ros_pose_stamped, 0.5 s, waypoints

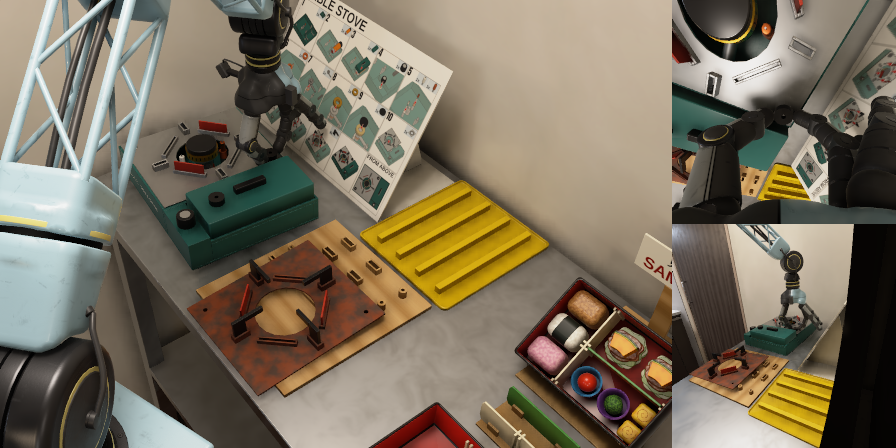R 774 285 95, 0 -1 -100, 100 -3 1, 25, tips 0 -26 176, 30 115 165, 0 22 177, -30 114 166. Camera -116 -457 969, 61 41 -68, 56 -83 1
pose: {position: {x: 0.7741, y: 0.2847, z: 0.0949}, orientation: {x: 0.718, y: 0.696, z: -0.002, w: 0.006}}
gripper: {position: 0.0250}
thumb: {thumb_x: 0.0000, thumb_y: -0.0259, thumb_z: 0.1757}
index: {index_x: 0.0303, index_y: 0.1155, index_z: 0.1648}
middle: {middle_x: 0.0000, middle_y: 0.0224, middle_z: 0.1774}
ring: {ring_x: -0.0303, ring_y: 0.1137, ring_z: 0.1660}

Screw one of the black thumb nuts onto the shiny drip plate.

pose: {position: {x: 0.7745, y: 0.2847, z: 0.0952}, orientation: {x: 0.896, y: 0.444, z: -0.001, w: 0.006}}
gripper: {position: 0.0064}
thumb: {thumb_x: 0.0000, thumb_y: -0.0164, thumb_z: 0.1726}
index: {index_x: 0.0303, index_y: 0.1088, index_z: 0.1692}
middle: {middle_x: 0.0000, middle_y: 0.0093, middle_z: 0.1740}
ring: {ring_x: -0.0303, ring_y: 0.1086, ring_z: 0.1692}
